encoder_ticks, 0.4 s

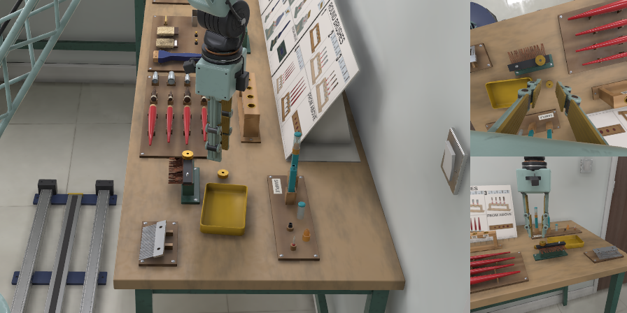R joints 41 41 101 0 37 71, 620 -519 93, 0 -1 -100, 92 -38 0, 42. Torso joints 109. Base. Camera -917 -413 1136, 82 -8 -57, -6 -100 5
2517,2516,3200,2044,2472,2861,42,109,0,0,2048

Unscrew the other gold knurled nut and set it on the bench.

2498,2488,3228,2047,2478,3292,42,109,0,0,2048
